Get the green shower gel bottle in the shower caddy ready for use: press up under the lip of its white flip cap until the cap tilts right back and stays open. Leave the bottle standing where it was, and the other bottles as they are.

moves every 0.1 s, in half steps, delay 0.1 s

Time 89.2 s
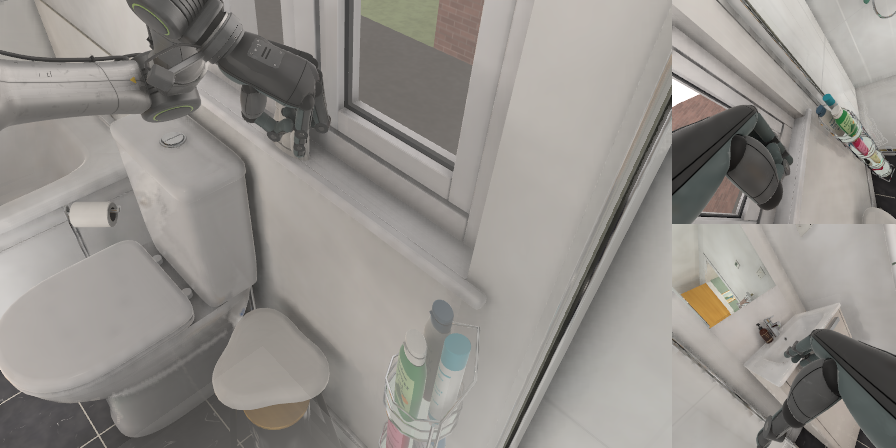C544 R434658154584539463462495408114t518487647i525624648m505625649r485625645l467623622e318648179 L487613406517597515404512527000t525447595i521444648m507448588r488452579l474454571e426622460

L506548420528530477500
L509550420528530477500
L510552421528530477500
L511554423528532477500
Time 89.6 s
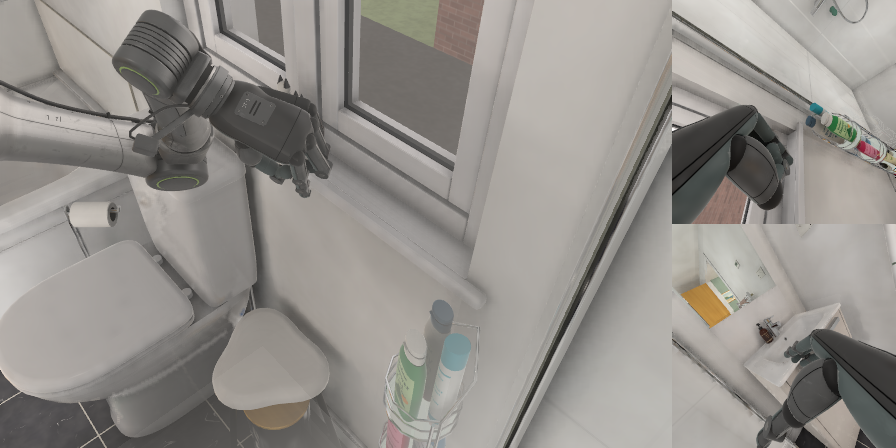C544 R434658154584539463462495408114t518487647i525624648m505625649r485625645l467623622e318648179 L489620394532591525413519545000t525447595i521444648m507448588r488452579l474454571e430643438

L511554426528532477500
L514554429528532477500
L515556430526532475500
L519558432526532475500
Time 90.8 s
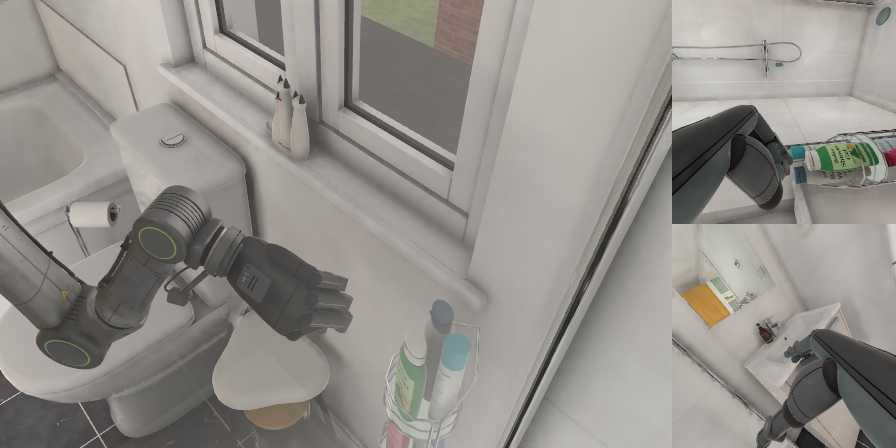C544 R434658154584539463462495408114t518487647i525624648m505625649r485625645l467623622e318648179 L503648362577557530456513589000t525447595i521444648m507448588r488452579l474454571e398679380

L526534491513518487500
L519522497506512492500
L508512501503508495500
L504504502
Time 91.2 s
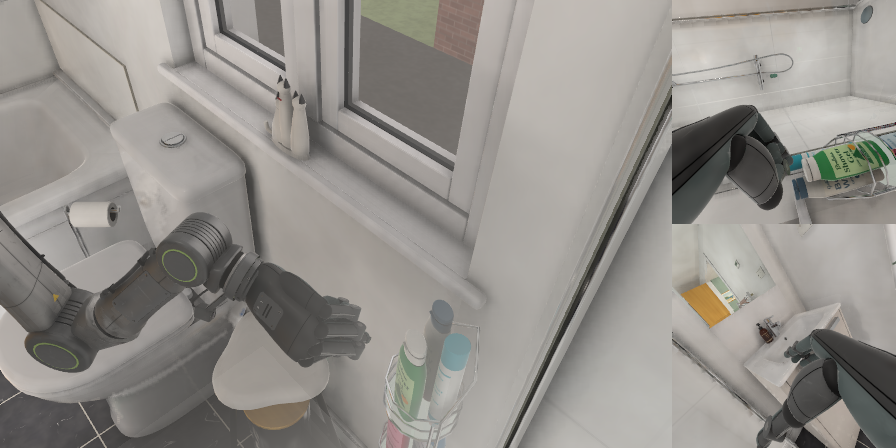C544 R434658154585539463462495408114t518487647i525624648m505625649r485625645l467623622e318648179 L509655359584548525467508594000t525447595i521444648m507448588r488452579l474454571e394680381

hold
hold
hold
hold
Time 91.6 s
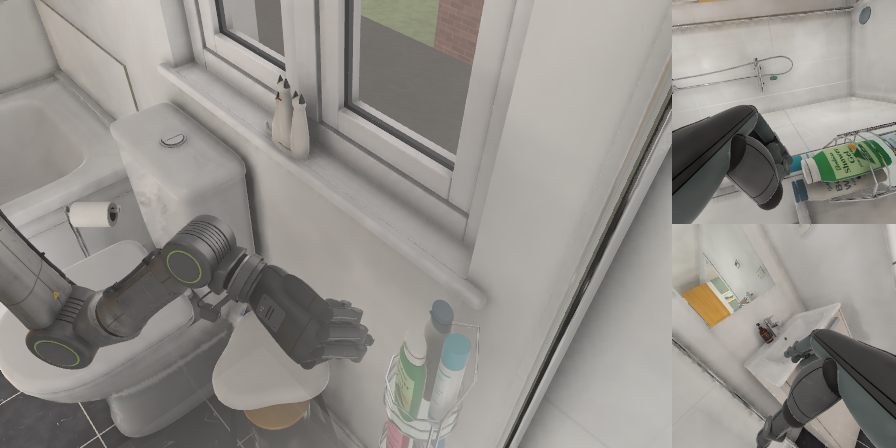C544 R434658154585539463462495408114t518487647i525624648m505625649r485625645l467623622e318648179 L509655359585547524469508595000t525447595i521444648m507448588r488452579l474454571e393681382

hold
L497496503
hold
hold
L498498504
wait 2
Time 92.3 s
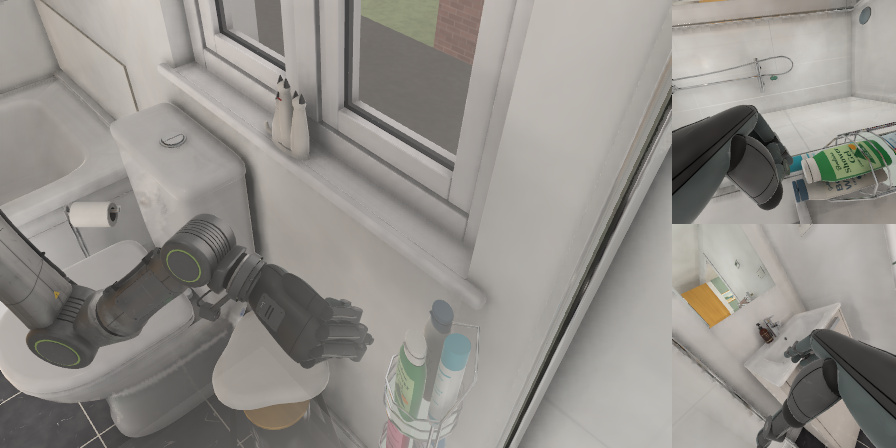C544 R434658154585539463462495408114t518487647i525624648m505625649r485625645l467623622e318648179 L509655359585547524469508595000t525447595i521444648m507448588r488452579l474454571e394680382

L500502503
L508518506502498493500
L518538509504494486500
L526554510508490478500
L529562510508488472500
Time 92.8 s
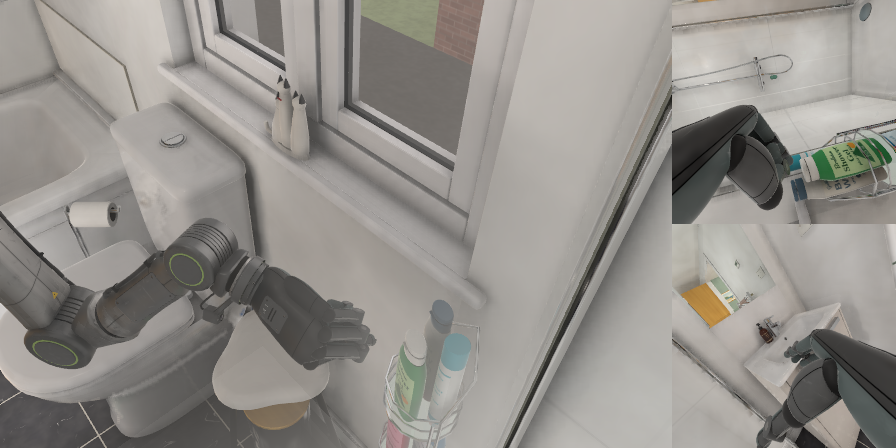C544 R434658154585539463462495408114t518487647i525624648m505625649r485625645l467623622e318648179 L511658360586543526467508594000t525447595i521444648m507448588r488452579l474454571e390682380

L529556507510488471500
L526548510510488474500
L525532508507492481500
L522522508
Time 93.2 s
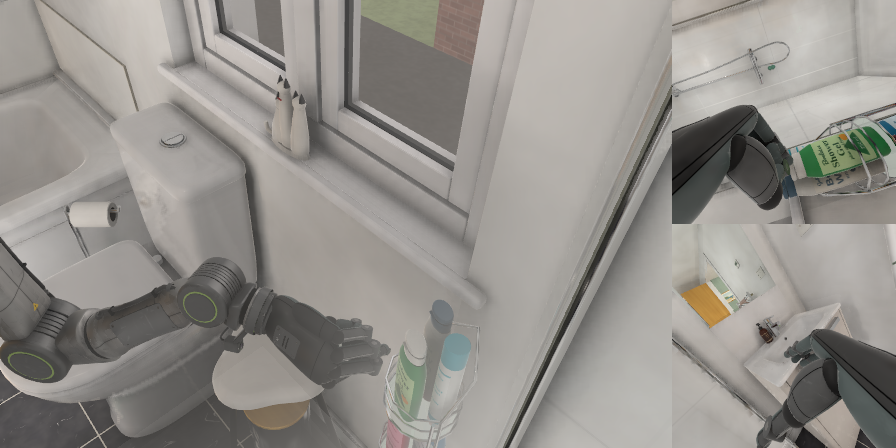C544 R434658154584539463462495408114t518487647i525624648m505625649r485625645l467623622e318648179 L516666361590529534462508592000t525447595i521444648m507448588r488452579l474454571e383683376

L522510508
L519504507
L515500506
L509498505
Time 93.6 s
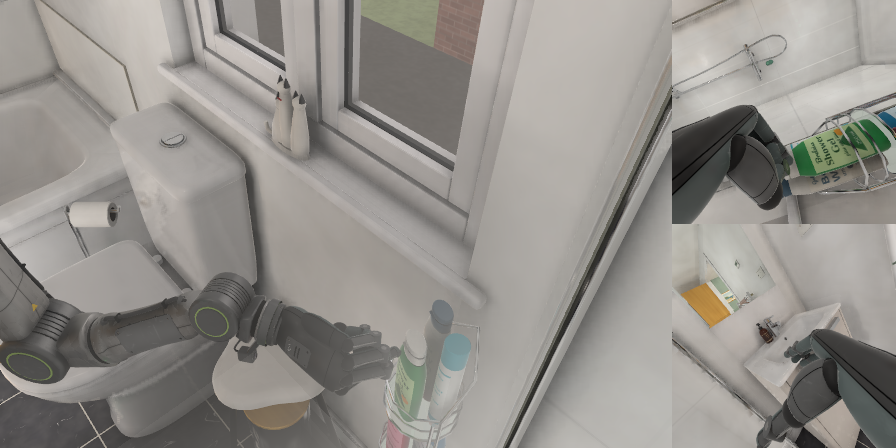C544 R434658154585539463462495408114t518487647i525624648m505625649r485625645l467623622e318648179 L520668362590526535462508592000t525447595i521444648m507448588r488452579l474454571e385683377

L505492503
L503488503
L500484503
L500480503
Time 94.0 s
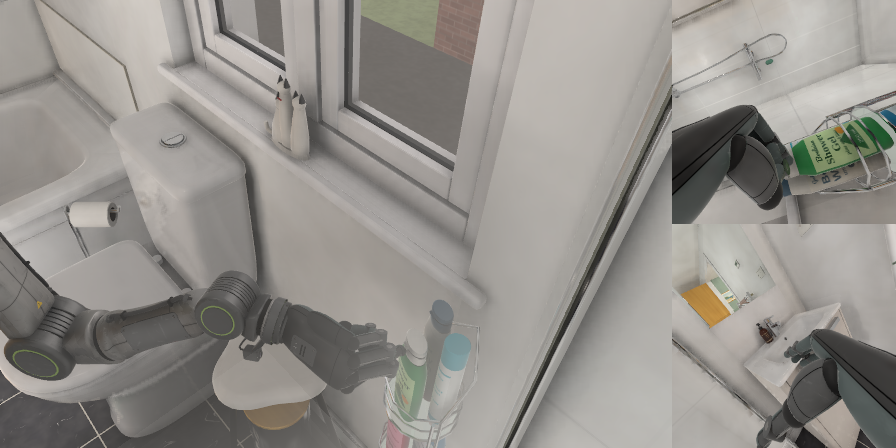C544 R434658154585539463462495408114t518487647i525624648m505625649r485625645l467623622e318648179 L521667363590526535462508592000t525447595i521444648m507448588r488452579l474454571e386682378

L500478503
L503476503
L505474503
L508474504
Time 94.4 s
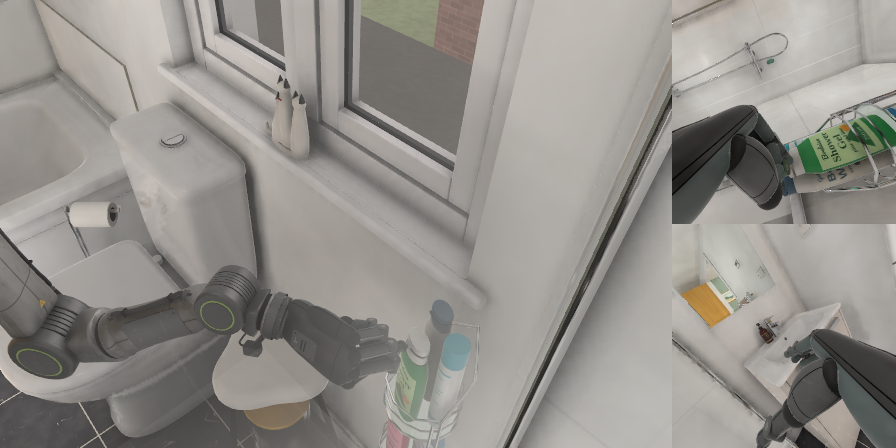C544 R434658154584539463462495408114t518487647i525624648m505625649r485625645l467623622e318648179 L521665363590526535462508592000t525447595i521444648m507448588r488452579l474454571e388682378

L511476504
L512476505
L514478504
L515480506
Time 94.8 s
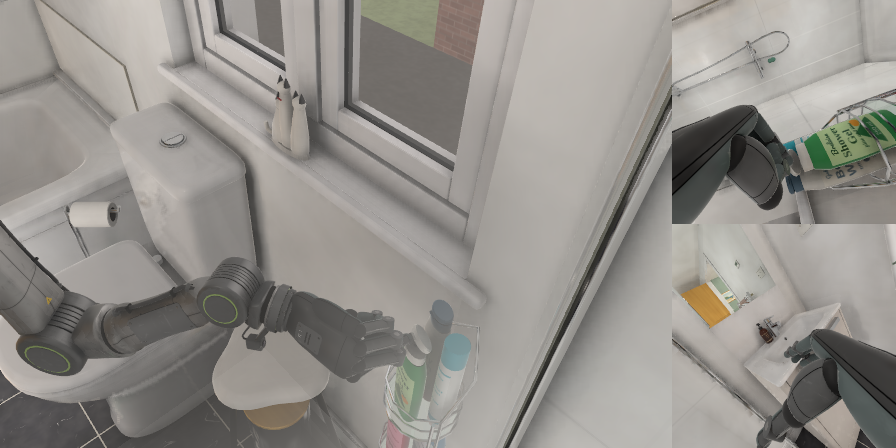C544 R434658154585539463462495408114t518487647i525624648m505625649r485625645l467623622e318648179 L523661363590526535462508592000t525447595i521444648m507448588r488452579l474454571e391681379

L518484506
L521488506
L521492506
L522496508
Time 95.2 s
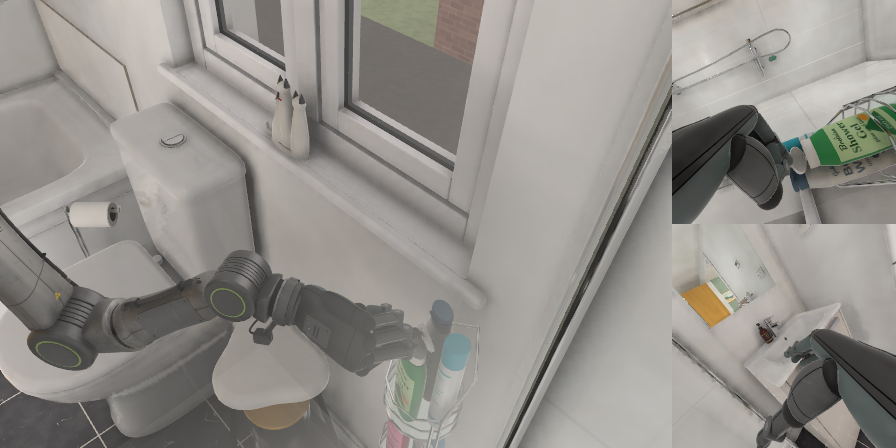C544 R434658154585539463462495408114t518487647i525624648m505625649r485625645l467623622e318648179 L526658364590526535462508592000t525447595i521444648m507448588r488452579l474454571e395680381

L521500506
L521504506
L519508505
L515510506
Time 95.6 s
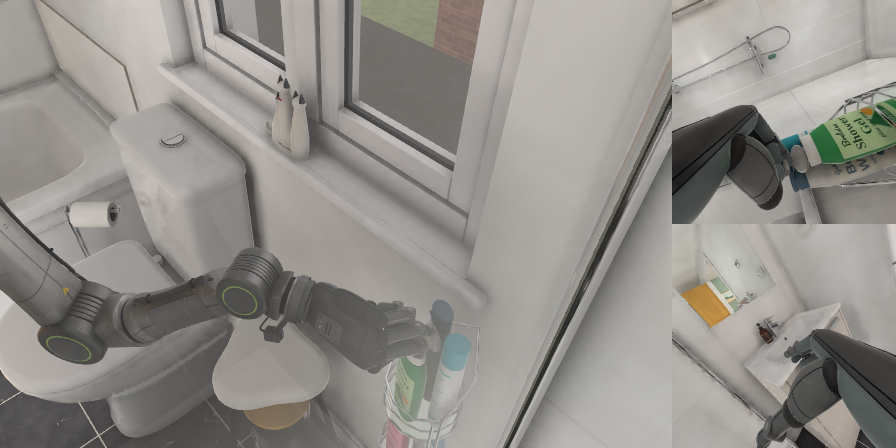C544 R434658154585539463462495408114t518487647i525624648m505625649r485625645l467623622e318648179 L530658364590526535462508592000t525447595i521444648m507448588r488452579l474454571e398679383

L509508505
hold
hold
hold
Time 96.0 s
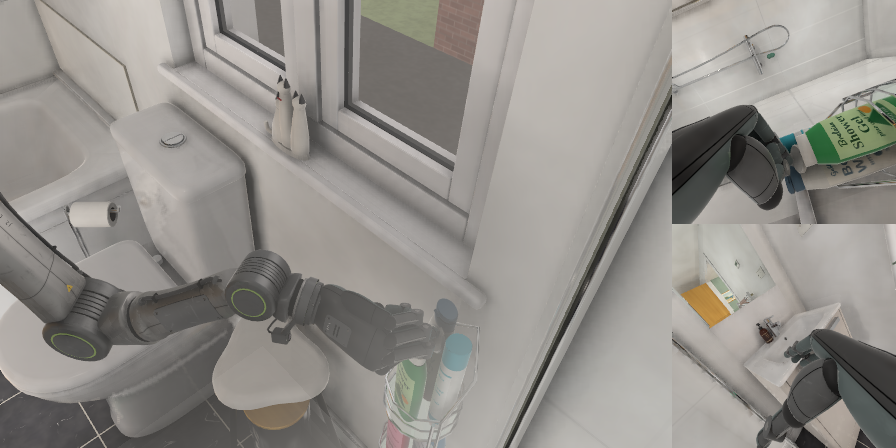C544 R434658154585539463462495408114t518487647i525624648m505625649r485625645l467623622e318648179 L532660365590526535462508592000t525447595i521444648m507448588r488452579l474454571e400678384

L489492499i499498500
L478486495
L457478489497502503500
L439474486495504507500
L421468483492506515500i500498501
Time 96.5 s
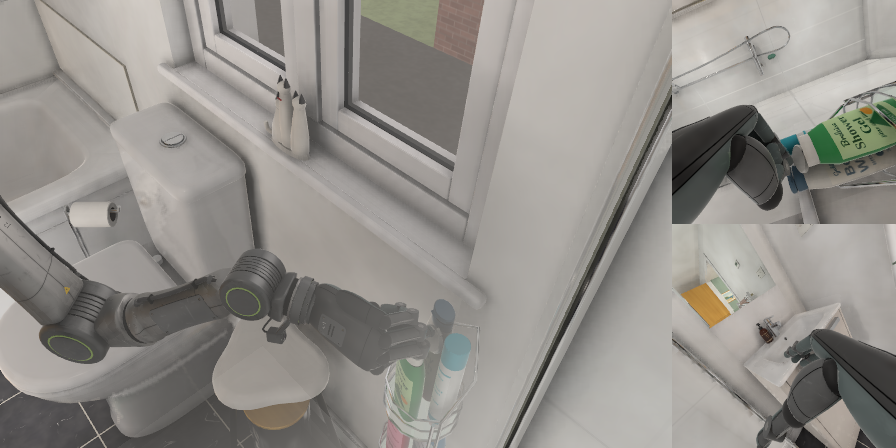C544 R434658154584539463462495408114t518487647i525624648m505625649r485625645l467623622e318648179 L530658364590526535462508592000t525448595i521445647m507448588r488452579l474454571e398679383

L407460481488508523500
L397454479485510528500
L394450479483510532500
L395450480481512537500
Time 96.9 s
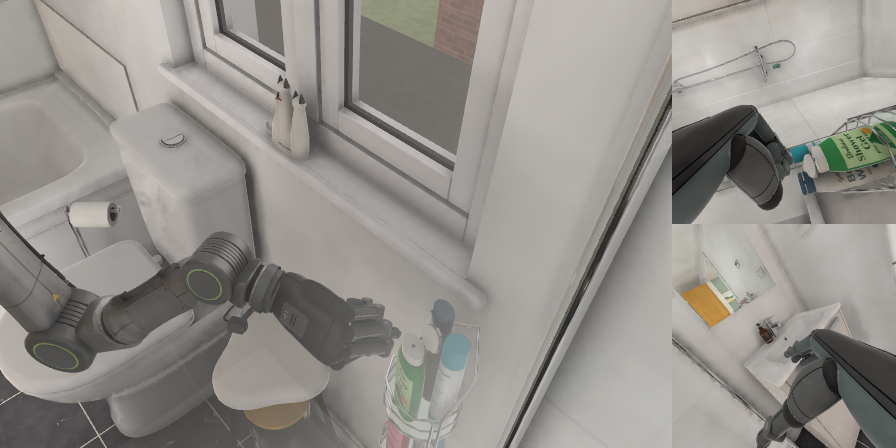C544 R434658154585539463462495408114t518487647i525624648m505625649r485625645l467623622e318648179 L516653360588537530465510593000t525447595i521444648m507448588r488452579l474454571e394680380

L405452483481512537500
L433466488486508527500
L462480495
hold
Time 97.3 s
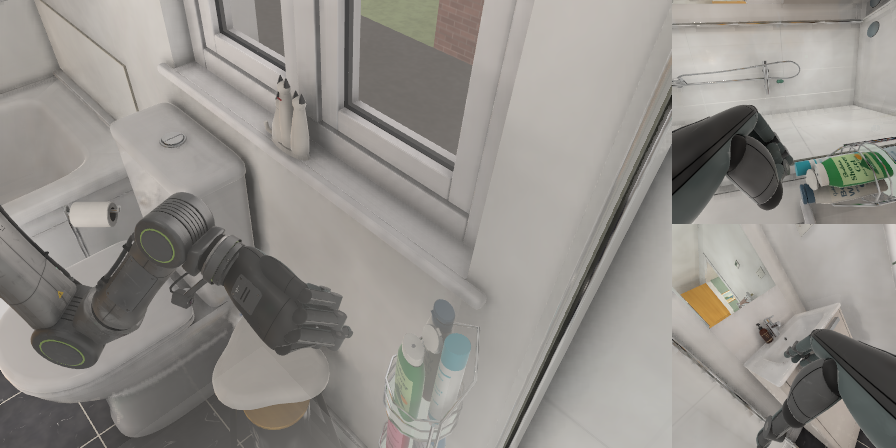C544 R434658154585539463462495408114t518487647i525624648m505625649r485625645l467623622e318648179 L500647357582554520469513594000t525447595i521443648m507448588r488452579l474454571e397680382

hold
hold
hold
hold
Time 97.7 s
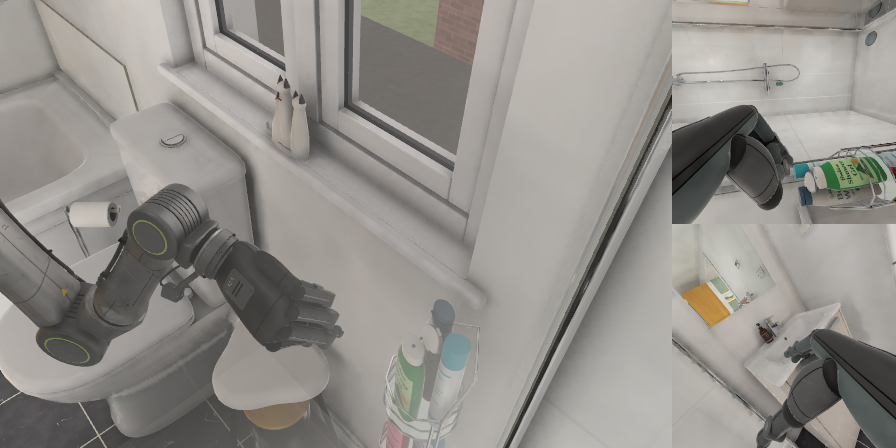C544 R434658154585539463462495408114t518487647i525624648m505625649r485625645l467623622e318648179 L499646356580557519469513594000t525447595i521443648m507448588r488452579l474454571e398679382

hold
hold
hold
hold
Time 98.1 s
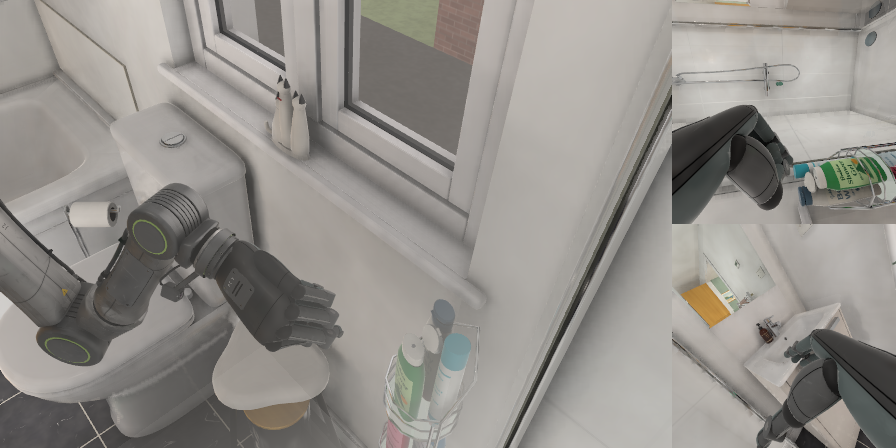C544 R434658154585539463462495408114t518487647i525624648m505625649r485625645l467623622e318648179 L499646356580557519469513594000t525447595i521443648m507448588r488452579l474454571e398679382

hold
hold
hold
hold
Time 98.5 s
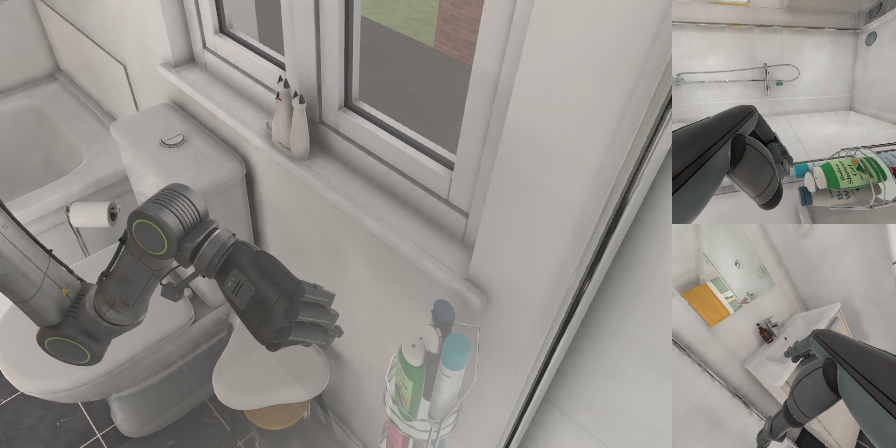C544 R434658154585539463462495408114t518487647i525624648m505625649r485625645l467623622e318648179 L499646356580557519469513594000t525447595i521443648m507448588r488452579l474454571e398679382

done
